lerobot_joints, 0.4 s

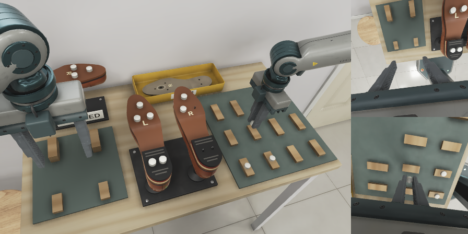R joints 115 26 -121 110 -74 65 -25, 553 -108 78, 0 0 -100, -98 -18 0, 17. L joints 139 78 -103 128 -60 110 -115, 362 413 277, 0 0 -100, 17 -99 0, 77. Torso joints 604. Base. Camera 77 268 736, 61 -14 -78, -14 -99 7
{"right_j1.pos": 114.8, "right_j2.pos": 25.6, "right_j3.pos": -120.6, "right_j4.pos": 110.2, "right_j5.pos": -74.5, "right_j6.pos": 65.2, "right_j7.pos": -25.0, "right_grip.pos": 13, "left_j1.pos": 138.6, "left_j2.pos": 77.6, "left_j3.pos": -103.2, "left_j4.pos": 128.3, "left_j5.pos": -59.7, "left_j6.pos": 109.9, "left_j7.pos": -115.3, "left_grip.pos": 60, "t1.pos": 603.8, "forward.pos": 0.0, "left.pos": 0.0, "turn_left.pos": 0.0}

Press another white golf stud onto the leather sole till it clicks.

{"right_j1.pos": 120.1, "right_j2.pos": 17.2, "right_j3.pos": -114.3, "right_j4.pos": 103.4, "right_j5.pos": -64.3, "right_j6.pos": 71.0, "right_j7.pos": -24.5, "right_grip.pos": 0, "left_j1.pos": 138.6, "left_j2.pos": 77.5, "left_j3.pos": -103.2, "left_j4.pos": 128.3, "left_j5.pos": -59.6, "left_j6.pos": 109.9, "left_j7.pos": -115.2, "left_grip.pos": 60, "t1.pos": 603.2, "forward.pos": 0.1, "left.pos": 0.0, "turn_left.pos": 0.0}
